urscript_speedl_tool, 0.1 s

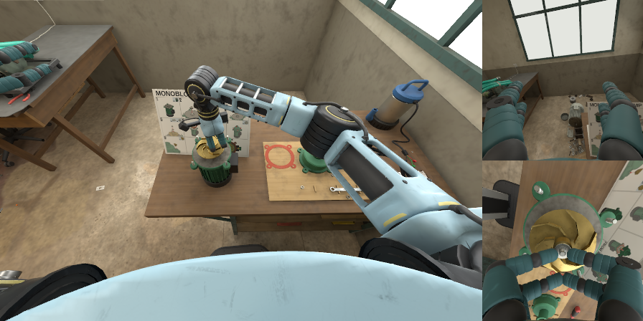R -91 450 356, 0 100 -1, -37 1 93, 10, tips 19 -13 109, 19 13 109, -19 6 108, -19 -6 108. L -455 147 320, -12 7 99, 98 14 11, 112, tips 19 66 131, 19 -66 131, -19 -66 131, -19 66 131. Base. Camera 675, 0 84 54, 100 0 0

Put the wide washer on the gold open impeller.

speedl(in_tool([0.002, -0.005, 0.000, 0.00, 0.00, 0.00]), a=5) # right
rq_move(255) # right
set_thumb([0.000, -0.002, 0.011]) # right
set_index([0.000, 0.011, 0.007]) # right
set_middle([0.000, 0.000, 0.000]) # right
set_ring([0.000, 0.000, 0.000]) # right
speedl(in_tool([0.000, 0.000, 0.000, 0.00, 0.00, 0.00]), a=5) # left
rq_move(0) # left
set_thumb([0.000, 0.000, 0.000]) # left
set_index([0.000, 0.000, 0.000]) # left
set_middle([0.000, 0.000, 0.000]) # left
set_ring([0.000, 0.000, 0.000]) # left
set_base([0.000, 0.000, 0.00])
